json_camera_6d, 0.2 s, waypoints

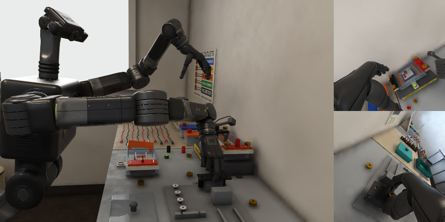R 164 222 857, -3 98 19, 13 19 -97, 36, tips 15 23 124, 24 73 125, 7 74 125, -10 40 61, -21 40 55. L 121 -149 1065, -2 98 19, -99 0 -13, 96, tips 15 12 123, 21 -106 124, 4 -106 125, -13 -107 122, -28 -104 102. Base. Camera 442, 3 -98 -19
{"right": {"position": [0.164, 0.222, 0.857], "rotation": [0.991, -0.001, 0.135, 0.133, 0.194, -0.972], "gripper": 0.036, "thumb": [0.015, 0.023, 0.124], "index": [0.024, 0.073, 0.125], "middle": [0.007, 0.074, 0.125], "ring": [-0.010, 0.040, 0.061], "little": [-0.021, 0.040, 0.055]}, "left": {"position": [0.121, -0.149, 1.065], "rotation": [0.130, 0.194, -0.972, -0.991, 0.001, -0.132], "gripper": 0.096, "thumb": [0.015, 0.012, 0.123], "index": [0.021, -0.106, 0.124], "middle": [0.004, -0.106, 0.125], "ring": [-0.013, -0.107, 0.122], "little": [-0.028, -0.104, 0.102]}, "base": [0.000, 0.000, 0.000]}

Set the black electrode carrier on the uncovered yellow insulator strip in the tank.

{"right": {"position": [0.164, 0.222, 0.857], "rotation": [0.991, 0.000, 0.137, 0.135, 0.195, -0.971], "gripper": 0.021, "thumb": [0.017, 0.053, 0.114], "index": [0.022, 0.056, 0.121], "middle": [0.006, 0.058, 0.120], "ring": [-0.010, 0.040, 0.058], "little": [-0.021, 0.039, 0.054]}, "left": {"position": [0.121, -0.149, 1.065], "rotation": [0.130, 0.195, -0.972, -0.991, 0.001, -0.132], "gripper": 0.096, "thumb": [0.015, 0.012, 0.123], "index": [0.021, -0.106, 0.124], "middle": [0.004, -0.106, 0.125], "ring": [-0.013, -0.107, 0.122], "little": [-0.028, -0.104, 0.102]}, "base": [0.000, 0.000, 0.000]}
